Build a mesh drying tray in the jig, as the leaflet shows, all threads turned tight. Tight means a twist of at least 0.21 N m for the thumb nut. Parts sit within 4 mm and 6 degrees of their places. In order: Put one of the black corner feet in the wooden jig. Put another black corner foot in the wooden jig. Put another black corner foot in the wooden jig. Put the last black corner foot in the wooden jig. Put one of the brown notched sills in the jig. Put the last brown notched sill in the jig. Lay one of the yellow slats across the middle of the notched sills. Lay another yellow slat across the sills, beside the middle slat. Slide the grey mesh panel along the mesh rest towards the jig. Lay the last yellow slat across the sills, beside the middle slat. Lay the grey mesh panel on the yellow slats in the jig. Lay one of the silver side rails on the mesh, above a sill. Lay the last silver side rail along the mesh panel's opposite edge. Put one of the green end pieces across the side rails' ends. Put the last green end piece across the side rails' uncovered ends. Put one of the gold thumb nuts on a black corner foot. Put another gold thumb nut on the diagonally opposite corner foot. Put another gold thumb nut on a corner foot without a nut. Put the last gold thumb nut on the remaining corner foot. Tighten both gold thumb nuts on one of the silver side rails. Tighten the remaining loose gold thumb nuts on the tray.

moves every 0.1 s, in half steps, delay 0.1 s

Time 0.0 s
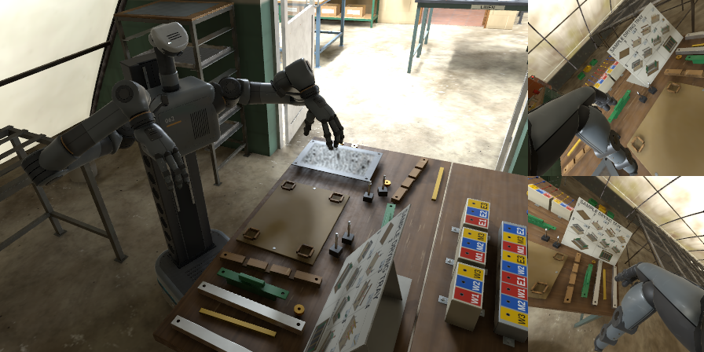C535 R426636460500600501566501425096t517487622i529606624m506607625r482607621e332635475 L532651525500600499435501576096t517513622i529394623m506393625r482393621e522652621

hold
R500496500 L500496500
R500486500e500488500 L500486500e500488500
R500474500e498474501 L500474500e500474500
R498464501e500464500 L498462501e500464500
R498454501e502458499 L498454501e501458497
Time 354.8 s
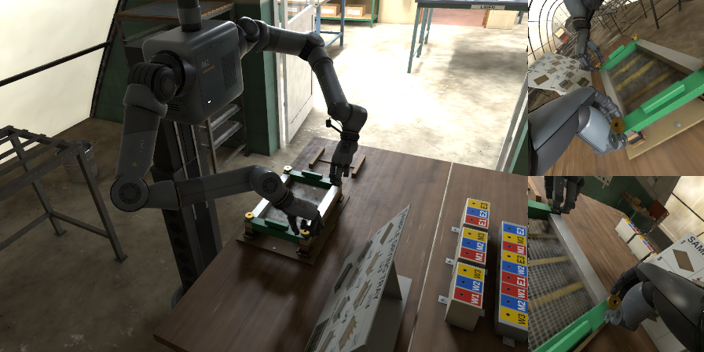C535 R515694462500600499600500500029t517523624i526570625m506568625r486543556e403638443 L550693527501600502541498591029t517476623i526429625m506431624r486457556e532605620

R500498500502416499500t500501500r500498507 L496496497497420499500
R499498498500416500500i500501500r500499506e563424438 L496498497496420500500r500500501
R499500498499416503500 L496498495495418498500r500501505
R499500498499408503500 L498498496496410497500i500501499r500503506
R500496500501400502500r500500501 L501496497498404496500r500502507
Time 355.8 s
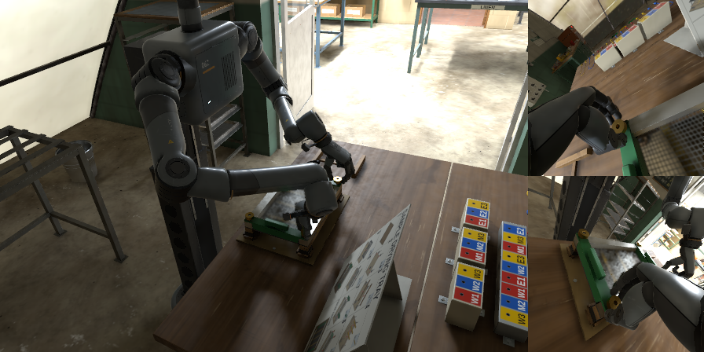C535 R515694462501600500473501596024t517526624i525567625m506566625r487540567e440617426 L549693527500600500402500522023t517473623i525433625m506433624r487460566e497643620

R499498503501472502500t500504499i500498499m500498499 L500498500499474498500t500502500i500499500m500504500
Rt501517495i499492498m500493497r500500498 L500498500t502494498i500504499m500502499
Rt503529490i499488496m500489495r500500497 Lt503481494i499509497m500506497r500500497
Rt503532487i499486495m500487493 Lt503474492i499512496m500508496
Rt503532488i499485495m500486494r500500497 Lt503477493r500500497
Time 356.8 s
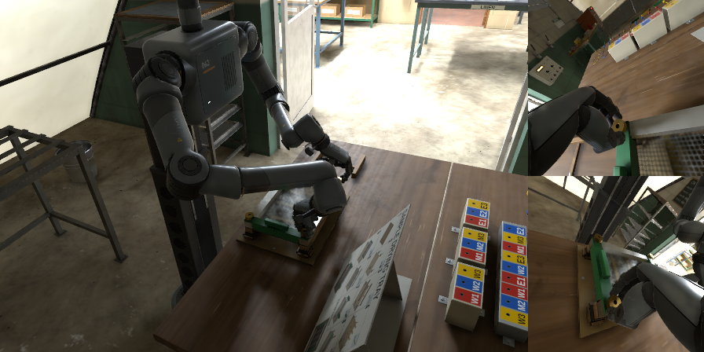C535 R515694462500600500465500594018t516529623i525564624m506563624r487540560e446617428 L549693526500600500401500514018t515471623i525435624m506438623r487460561e493648614

R501500502502604499500t504528490i499487496 L500500500498600501500t506469487r500499497
R500500500501604497500r500501498 L500500500499602503500e571412563
R500500500499602498500m500488495r500501499 L500500500499600503500t506470488m500511495
R500500500502598499500t504527490r500501499e420506499 L501502502499596503500r500499499
R500500500502592499500e421532521 L499500503499590503500t506472489m500510496
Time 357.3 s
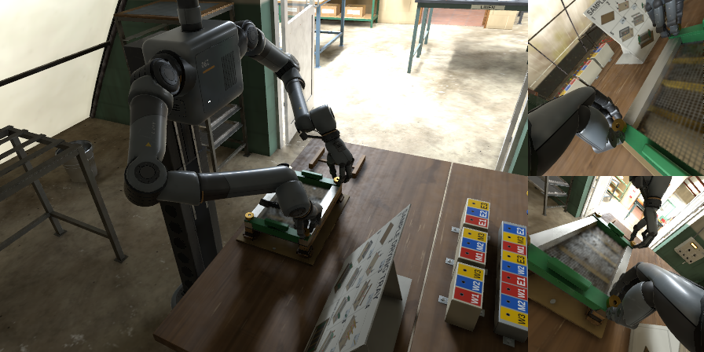C535 R514694462500600499556501583018t516529623i525564624m506563624r487542557e423617423 L549693526501600501451500587018t515470623i525434625m506437623r487459557e509627630

R500500500501588497500 L499500503499584503500
R500500500501584497500 L500502504499578503500
R498500501499578498500e446578571 L500502504501574502500t505473490i499516495r500499499
R498500501497580499500t504526491i499488496m500488495r500501499 L499500503501576502500m500509496
R499500498498592501500 L499500503501588502500
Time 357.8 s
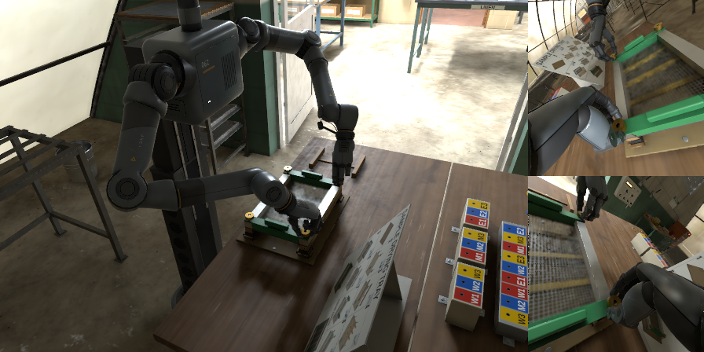C535 R515694462500600501598500519018t517529623i525564624m506563625r487542557e406630434 L549693526501600501524499597018t516470623i525434625m506437623r486457556e529605625

R499500498500602500500t504525491 L498500501499598503500
R497502499497608499500 L496498502499602503500t505477492i499515495m500508497
R497502499498608501500t502518495i499491498m500492497e534562619 L497498504501602502500t503482495i499511497m500506498
R497502499498608501500t500505499i500497499m500497499 L499500503503602501500t501495499i500503499m500502499
R496502500498586501500t500499500i500501500m500501500 L499498503503582501500t500501500i500499500m500500499
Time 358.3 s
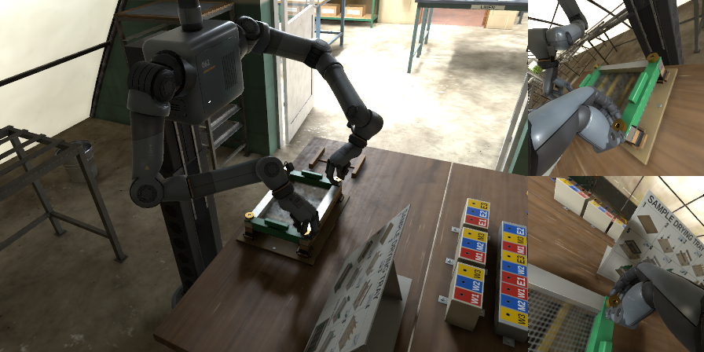C535 R515694462501600502572500431019t517528624i525565625m506563625r486543556e405651466 L549693526500600499592500540019t516470623i525434625m506436624r486457556e537608607

R496502500496508502500t500499500m500502500 L499498503502508499500i500499500m500499500
R497500499497434504500t500499500i500502500m500502500e463478434 L499500503502436499500t500501500i500498500m500499500e489492554
R496498500498400501500t500499500i500503500m500503500 L497500504501404497500t501502500i500498500m500498500
R498498501500392500500t500497500i500504500m500505500r500499502 L498500501499398498500t501503500i500496500m500497500
R501500502500392500500i500504500r500499505e480428374 L500500500499396498500i500498500m500498499
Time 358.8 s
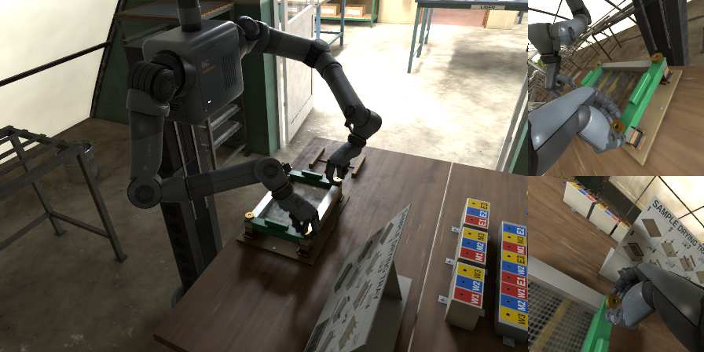C535 R514694462500600500588500453026t517526624i526569625m506566625r486543556e404651464 L549693527501600501578499562025t516474624i526431625m506433624r486457556e536608608

R503498501500396500500t500499500r500499505 L503500501499398498500
R503498501500404500500i500499500r500499505 L502500499497408499500
R502498499500416500500r500499505 L499498498497418499500e460516551
R499498498500420500500r500499505 L496498497497422499500m500501500
R499500498500420500500 L496498495496422497500t500501500r500501502
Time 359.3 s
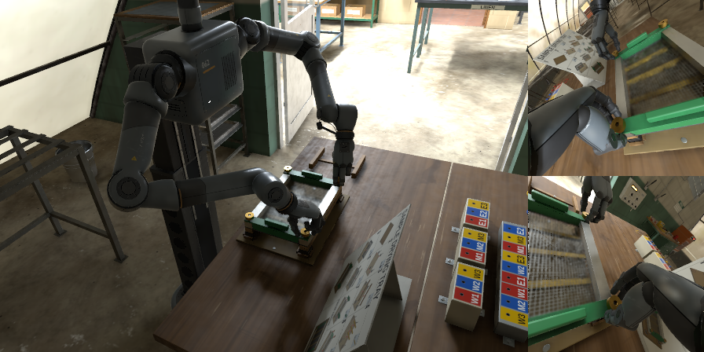C535 R515694462500600500592500538029t517524624i526570625m506570625r487541564e407629433 L549693527500600502505498600029t516475623i526429625m506431623r486457556e528606626

R501500497500418500500e566442457 L496496495496420497500r500501503
R501500497500410500500 L498496496496414497500i500501500m500500501r500501505e413598514
R500498500501398502500 L500496496496404497500r500501505
R501496502501392502500 L501496497496398497500m500499501r500501505
R502496504503392501500t500502500i500498500m500498500 L501494497498396496500t500498500i500503499m500501500r500501506
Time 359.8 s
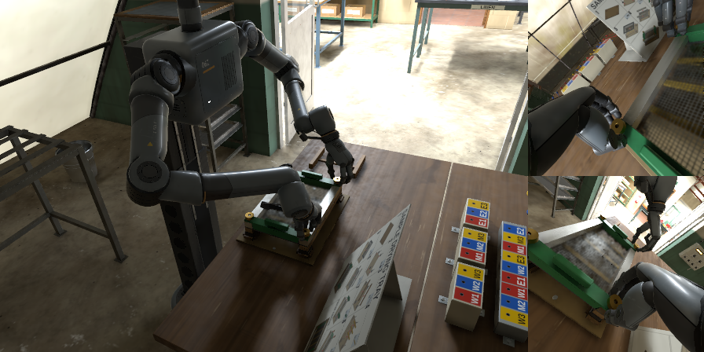C535 R514694462500600499533501595029t517524624i526569625m506570625r487541566e425616423 L549693526499600501431499573029t516476623i526430625m506431624r487459562e509628630

R501498502500394500500t500506500i500495500m500495500 L499496498498396496500t500495500i499507499m500505500e439580430
R501498502500396500500i500495500m500495500 L499496498498400496500
R501498502501428502500t499500500i499495500m500495500 L499496498498432496500t500496500m500505500
R502498504501470502500t499504499i500498499m500498499 L500496500499472498500t501500500i500499500m500502500
Rt500517495i499493498m500493497r500500499 Lt502490497i500504499m500504498r500500499
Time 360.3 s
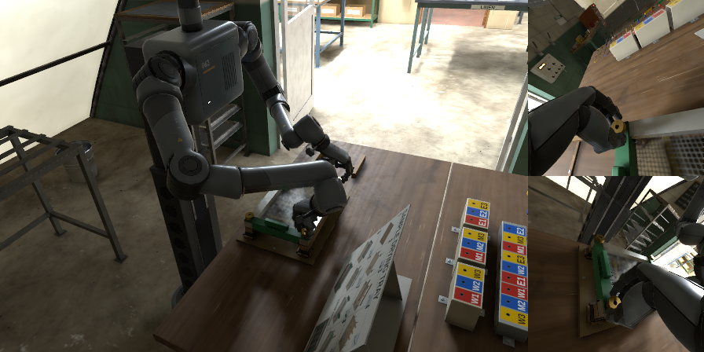C535 R515694462501600501455500589023t518525624i525565625m506565625r487541566e446617429 L549693526500600500400500504022t516474624i525435625m506435625r487459567e493648613

Rt502529490i499488496m500489495r500500497 Lt503478493i499510497m500510496r500500497
Rt503533487i499485495m500487494 Lt504468487i499516494m500514493
Rt503533487i499485495m500487494r500500497 Li499516495r500500497
R500500504500502500500m500486494r500500497 L500498500500502500500i499516495m500514494r500500497
R500500504500534500500 L501498502500534500500t503470488r500500497
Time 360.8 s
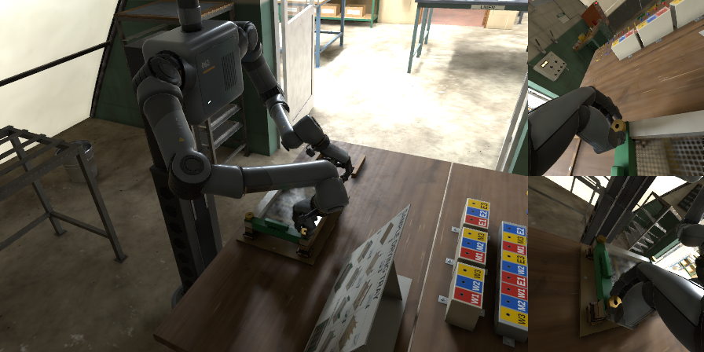C535 R514694462500600500454500589019t517529623i525564624m506564624r487541563e447617429 L549693526500600500400500503018t517471623i525435624m506437624r487459564e493648613

R499500503500576500500r500500497 L503500501500574500500r500500497e536452569
R499500503502600499500 L501500502500596500500r500500497
R501500502501604497500t506530488m500487494r500501497 L501500502498602501500
R503500501499604498500 L501500502499600503500t504471489r500499497
R502500499500602500500t506529489i499487496r500501498 L501500502499598503500e585398532
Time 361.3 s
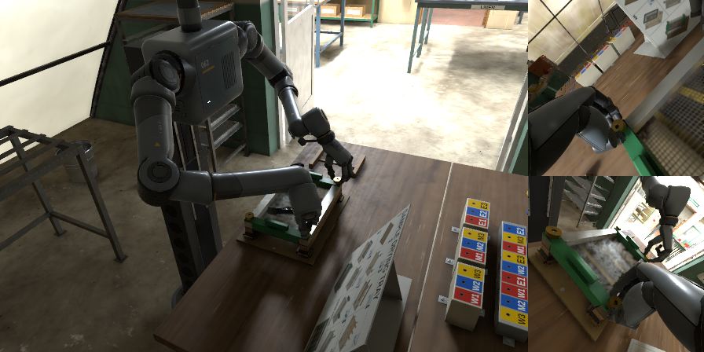C535 R514694462500600499529501596019t515529623i525564624m506564624r487541558e431618424 L549693526501600501428500570018t516471623i525435624m506437624r487459559e503635627

R500500500502596499500e420518510 L500500500499594503500
R500500500501588497500e423544529 L501500502499586503500i499515495m500513494r500499499
R500500500501584497500i499486495m500488495r500501499 L502500504499580503500
R500500500502582499500 L502500504501576502500
R500500500500580500500t506528489 L502500504501576502500
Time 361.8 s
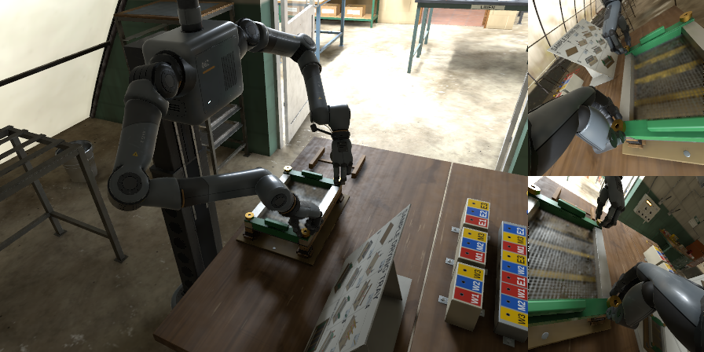C535 R514694462500600501591500541019t516529623i525564625m506564624r486543557e410625429 L549693526501600500502500600018t516471623i525435624m506437624r486458557e525609629

R499500498500586500500 L502500504501582502500
R499500498498596501500 L501500502499592503500
R499500498498602501500 L499498503499600503500
R499502498498606501500 L501498502501602502500
R497502499498608501500t502515496i499492498m500494498 L500498500501602502500t502486496i499508498m500507497
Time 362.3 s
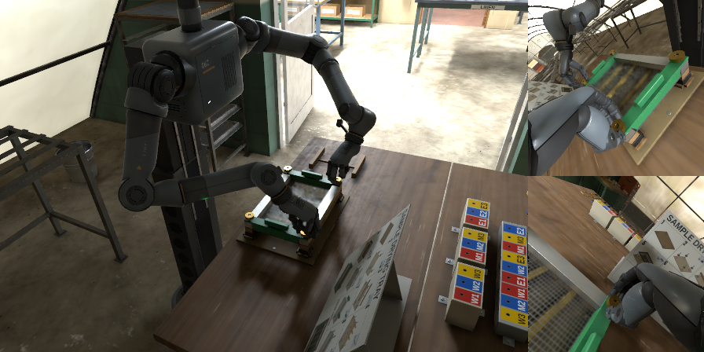C535 R515694462501600501590500457019t518529623i525565625m506564624r486543556e402646455 L549693526501600499576500565018t516470623i525435624m506436624r486458556e535606614

R497502499499608503500t499500500i500500501m500500501 L500498500501600502500t500501500i500501500m500501500
R497502499499558503500t500499500i500501500m500501500 Li500499500m500499500
R497502499498472501500t500499500i500501500m500502500 L501500502502474499500t500501500i500498500m500499500e498492519
R497500499498414501500t500499499i500502499m500503499 L498498501502418499500t500501500i500498500m500498500
R498498501498396501500t500499500i500503500m500503500e452454390 L496498502502400499500t500503500i500498500
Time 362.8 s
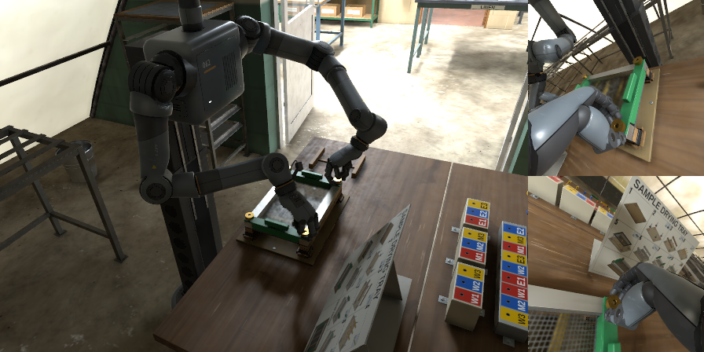C535 R515694462501600500569500428024t518526624i525567625m506565624r486543556e409654473 L549693526501600500593500536023t516472623i525432625m506433625r486458556e538609601

R501498502500392500500t500498500i500503500m500503500 L498500501500396500500t500503500i500497500m500498499
R502500504500392500500t500498500i500503500 L502502499499394498500i500499500
R504498503500398500500i500501500 L502502499499400498500
R501498502502408499500i500499500r500498504 L497500499497414499500e467498556
R500498500503418501500t499500500r500497506 L496498497496422500500i500502499e456526551
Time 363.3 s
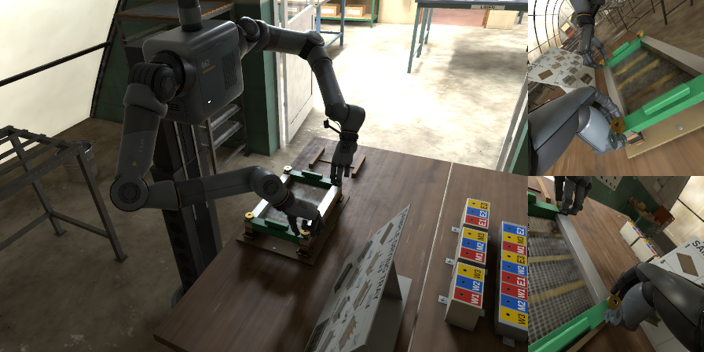C535 R515694462500600499599500515029t518524623i526571625m506569624r486543556e403638442 L550693527501600502527498596029t516476623i526430625m506431624r486458556e532604621

R500498500501420502500r500498508 L496496497496422500500
R500498500500418500500m500501500 L496498497497422499500
R500498500502416499500r500500504 L496498497497418499500
R500498500501406502500e576474483 L496498497496408497500
R500498500501396502500 L499498498498402496500
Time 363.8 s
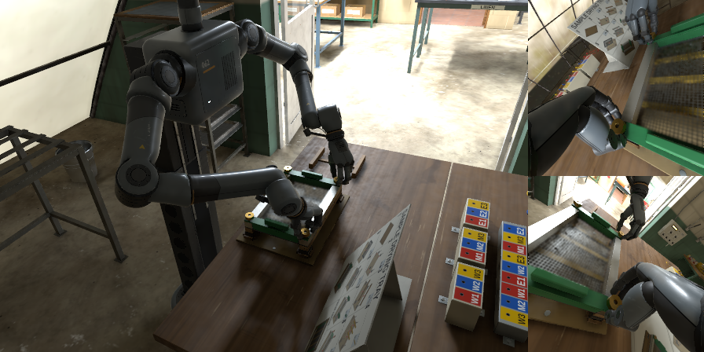C535 R514695462501600499561501580029t517524623i526569625m506570624r487540565e418618424 L549693527500600501456499590028t516476623i526431624m506431624r486458556e517618631

R501496502503392501500r500500501 L499496498499398498500i500500501r500501502
R502496504503394501500t500503500i500495500m500496500 L501496497499396498500t501497501i500502501m500503501r500502510
R502498504501392502500t500504500i499494500m500495500 L501498497498396496500t501496500i500504500m500504500
R501498502501406502500t500504500i499494499 L499498498498410496500t501495500i499506500m500504500
R501498502501446502500t500499500i500498499m500495500 L497496499499448498500t501500500i499506500m500505500
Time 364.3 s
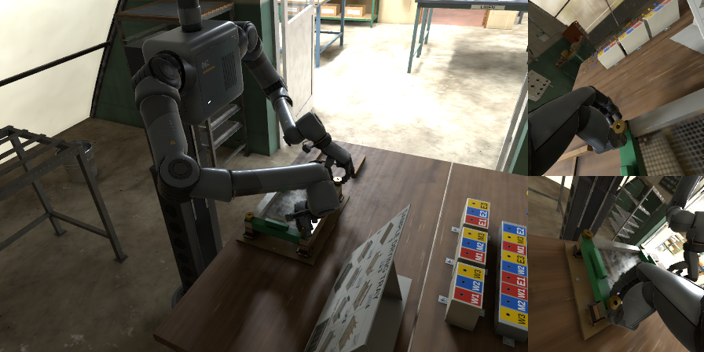C535 R514694462501600500476501597024t517525623i525566625m506567624r487540567e441618427 L549693527500600501403500525025t516475624i525433625m506433625r487460564e496644619

R501498502500482500500m500495500 L497498499i500500499m500504500
R499498503500496500500t500509498i500494499m500497499r500500499 Lt501496499i500503499m500501500
Rt502520494i499489497m500493496r500500497 Lt502483496i499508498m500504498r500500499
Rt502524493i499488497m500491496 Lt503474492i499514497m500509496r500500497
Rm500492496r500500497 Li499514496
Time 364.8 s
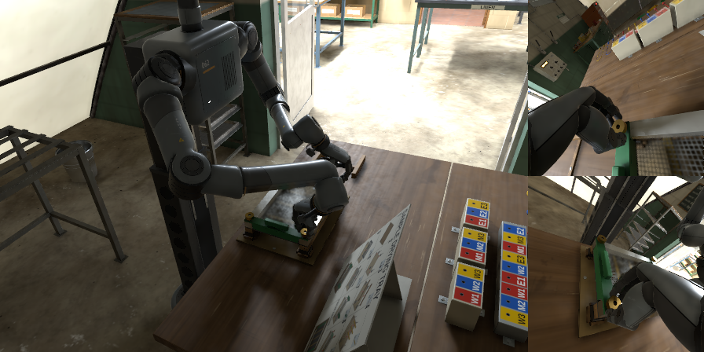C535 R514694462500600500454500589019t517527623i525563625m506563624r487540565e447618429 L549693527500600500400500503020t516473623i525435625m506437624r487459566e493648613

Ri499488496m500491496r500500497 L499500498i499515495m500510496r500500497
Rr500500497 Lm500509496r500500497
R501498502r500500497 Lt503478493
Li499514496m500508497r500500497
Rt503523493i499487496r500501497
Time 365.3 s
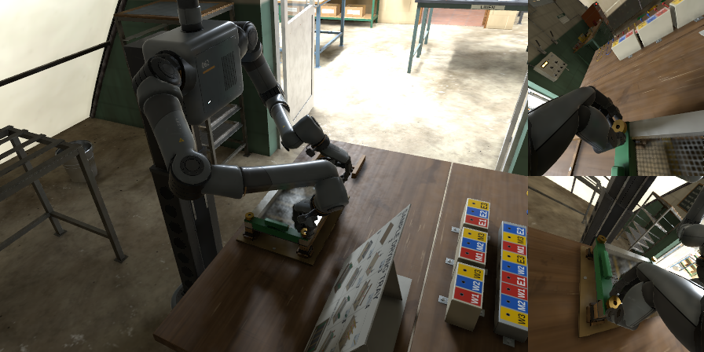C535 R514694462500600500453500589019t516527623i525563625m506562624r487540560e447618429 L549693526500600500400500503019t516472623i525436625m506438624r487459561e493648613

Rt504527490i499485495m500489495 Lt504475492i499515495m500509496r500499497
Rt504531488i499483494m500487494r500501498 Lt504473490i499516494m500510495
R501500502r500501498 L500502500t505472490m500511495r500499498
R501500502500532500500r500501499 L500502500500530500500t504480494i499512496m500507497r500499498e517480530
R501500502500574500500r500501499 L500502500500570500500t504478493i499514496m500508497
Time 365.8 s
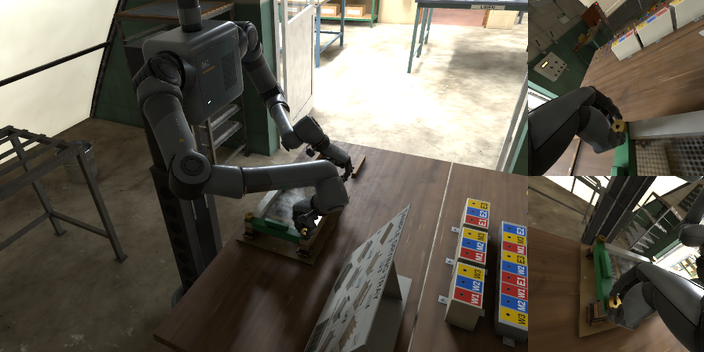C535 R514694462500600500453500589018t517528623i525563625m506562624r487542557e447618429 L549693526500600500400500503018t515472623i525436625m506438624r487458558e493648613

R500500500501598497500t504529489i499484494m500488495e413498473 L498502501501594502500t505474491i499515495m500509496r500499499
R500500500501604497500t503522493i499488496m500492497r500501499 L498502501499602503500t505472490i499516495m500510496
R500500500502604499500t504523492i499487495m500491496 L501504502499600503500i499517494e572408556
R499500498502602499500t504526491i499486495m500490495 L498504501499598503500
R499500498502594499500t504527491m500489495e419516508 L498504501499592503500t504473490
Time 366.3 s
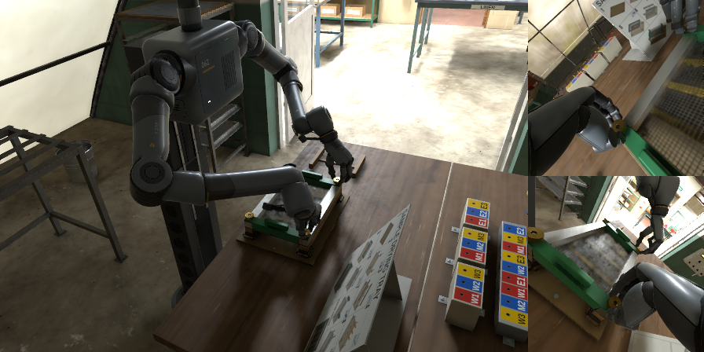C535 R515694462500600500545500589019t516528623i525563624m506563624r486543556e426617424 L549693526501600501441500581018t516472623i525435625m506438624r486457556e507630629

R499500498502586499500i499485495e425540528 L499504503499584503500
R499500498499582498500t505527490r500500501 L500502504501578502500
R499500498499580498500 L500502504501574502500
R499500498499576498500 L500504504501572502500
R499500498498580501500 L500502504501574502500
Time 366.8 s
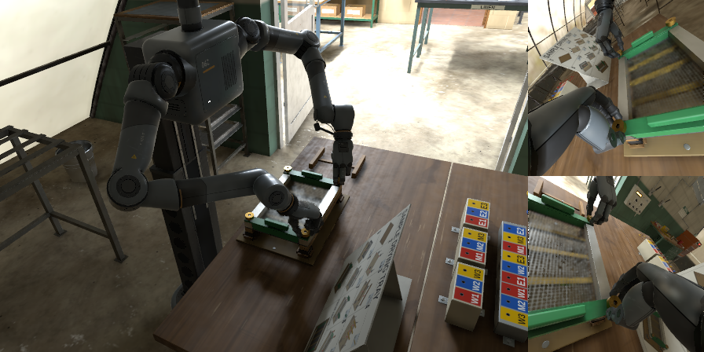C535 R515694462501600501595499531018t516528623i525563625m506563624r486543557e408628432 L549693526501600500513500599018t515471623i525435625m506438624r486457556e528605626

R497500499498590501500 L499502503501584502500
R496502497498598501500 L498502501501594502500
R496502497498604501500 L499500503502600504500
R497502499498606501500t503518495i499488497m500492497 L499500503502602504500t503481494i499512496m500507497
R497502499499606503500t501505499i500497499m500498499e555546611 L498500501503602501500t501495499i500504499m500502499
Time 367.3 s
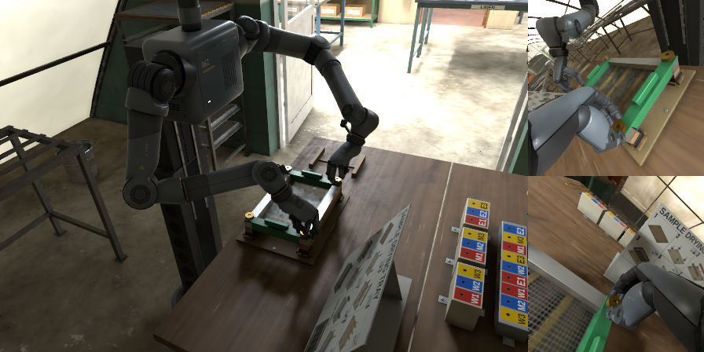C535 R515694462502600502584499446018t517528623i525564625m506563624r486543557e403649460 L549693526500600499582500557018t515471623i525435625m506438624r486457556e536606611

R496502500499586503500t500499500i500501500m500501500 L500500500502582499500t500501500i500499500m500499500
R496502500497510504500t499499500i500501500m500502500 L501500502502508499500t500501500i500499500
R497502499496434502500t500499500i500502500m500502500 L499500503502436499500t500501500i500498500m500499500e489494554
R496500500498400501500t500499500i500502500m500503500 L496500502500404500500t500502500i500498500m500498500
R498498501500392500500t500497499i500504499m500504500e459446380 L497500499499396498500t500504500i500496500m500497500
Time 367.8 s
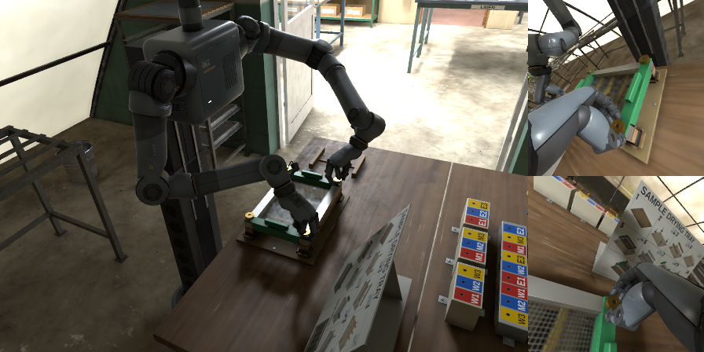C535 R515694462500600500577500436024t517525624i525567625m506565624r486543557e407653471 L549693526500600501589499546024t515474623i525432625m506434625r486457556e538608603

R502498504500394500500t500498499 L500500500499398498500m500497499
R503500501500398500500 L502502499499402498500e477472567
R501498502500406500500i500501500r500499502 L502500499497412499500t501500500
R501498502500416500500t500500501m500501500r500498505 L499498498497422499500m500501500e463512552
R500498500502422499500r500497507 L496498497497424499500
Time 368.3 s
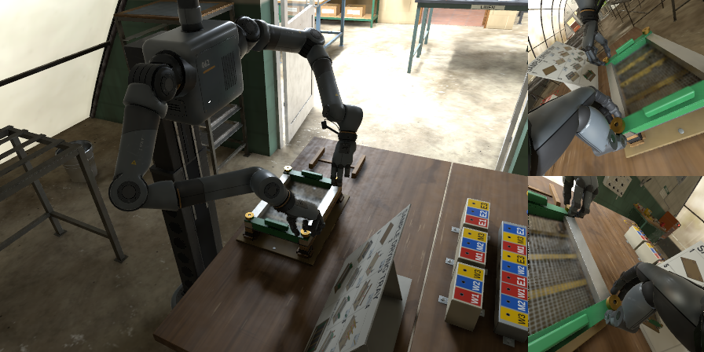C535 R515694462500600499599500515029t517523623i526570624m506569624r486543557e404636440 L549694527501600502528498596031t515477623i526429625m506431624r486457556e532603622

R499498498503422501500t500501501r500498506 L496496495496424497500i500501500m500500501r500501505
R499500498501422502500i500499500r500499505 L497496495495424498500
R499500498500416500500r500500503e566462472 L497498495497418499500r500501505
R500498500500404500500 L500496496497408499500r500501505e410606502
R501496502501396502500 L501494497498400496500r500501504
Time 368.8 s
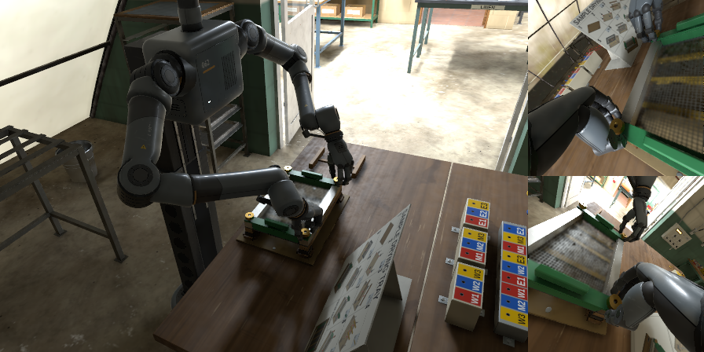C535 R514695462500600499556501583029t517524624i526569624m506569624r487540566e419618424 L549694526499600502451498587030t516477623i526430625m506431625r487458562e516619631

R501496502503392501500 L500496500498396496500r500501504
R499498503503392501500t500505500i500496500m500496500 L501496497498396496500t501495500i499507499m500505500e433586437
R501500502500392500500 L501496497498398496500
R503498501500416500500t500505500i500496500m500496500 L501496497498420496500i499506500m500505500r500500501
R501496502501458502500t499499499i500496500m500495500 L499496498499460498500t500501500i500501500m500501500
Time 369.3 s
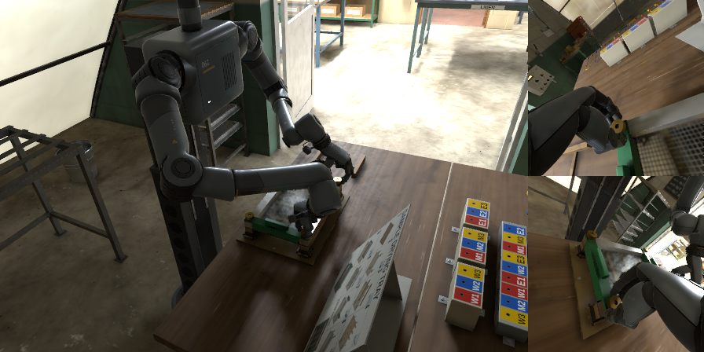C535 R515694462501600500463501593023t517527624i525566625m506566624r487540566e443618428 L549693526500600500401500513022t517473624i525434625m506434625r487460566e496644618

R499498503i500501500 Lt501489497i500505498m500506497r500500499
Rt500507498i500497499m500498499 L498498501t503477492i499510496m500511495r500500497
Rt502521495i499492498m500495497r500500498 Lt504468488i499515495m500515493
Rt502523494i499491498m500494497r500500497 Lt503471489i499515495r500500497
Rt502522493i499490497m500492496 Lt503471489i499516495m500515494r500500497
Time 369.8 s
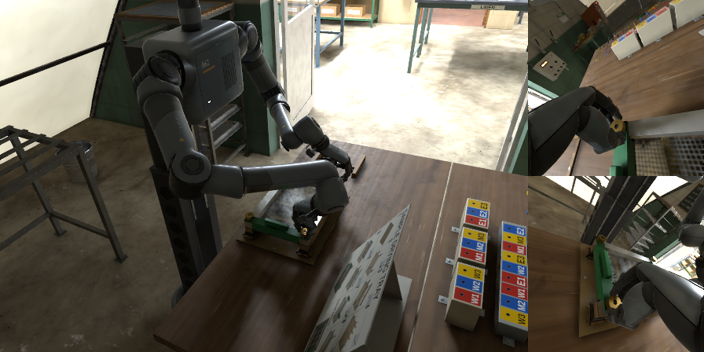C535 R515694462500600500453500588020t517529623i525565625m506564624r487540565e447618429 L549693526500600500400500503018t517471623i525436624m506436624r487460564e494648613

R499500503500524500500t503524492i499488496m500490496r500500497 L501498502500522500500r500500497
R499500503500566500500t503525491i499487495m500489495r500500497 L501500502500562500500r500500497e532458560
R499500503500594500500t504527490m500489495 L501500502500590500500
R498500501502604499500t505530488i499486495m500487494r500500497 L499500503500600500500r500499497
R500500500501604497500t505531487i499485495 L501500502498602501500
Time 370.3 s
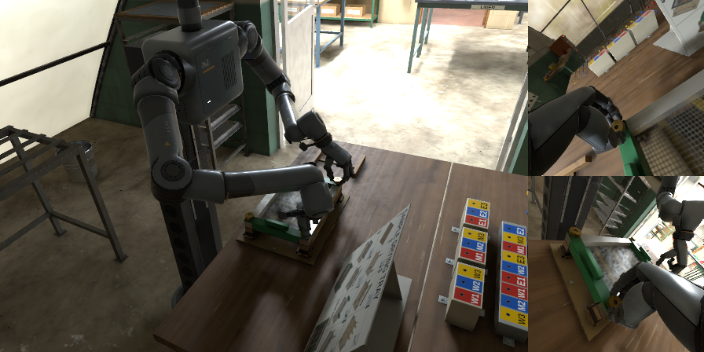C535 R515695462500600500504500600018t516529623i525565624m506564624r487540561e437618426 L549693526501600501413500550018t516471623i525436624m506437624r487460560e500640623

R500500500499602498500r500501497 L501502502499600503500e581400538
R500500500502598499500e419508502 L501502502499594503500t504471489i499514495m500514494r500499498
R500500500504588498500e422534523 L501500502499586503500
R500498500501582497500t505530488r500501499 L502500504499580503500
R501500502499578498500 L502500504499574503500
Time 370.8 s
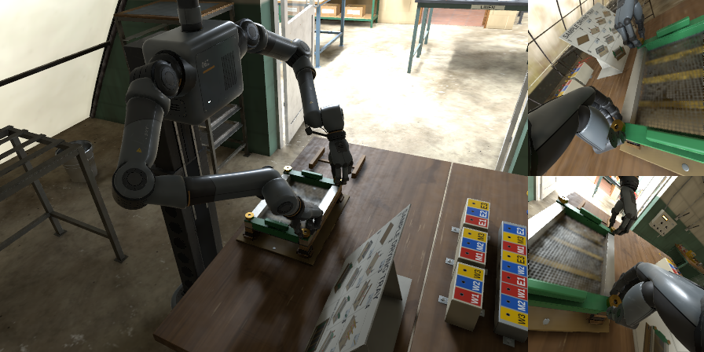C535 R514695462500600501576500565018t516530623i525565624m506564624r487541558e414621426 L549693526501600501476500597018t516471623i525436624m506436624r487458557e520615630

R501500502499576498500 L504500503501570502500
R500500500499576498500 L504500503501570502500
R499500498499584498500 L501500502501580502500
R499500498498594501500 L501500502499592503500
R499500498498602501500 L501500502499598503500
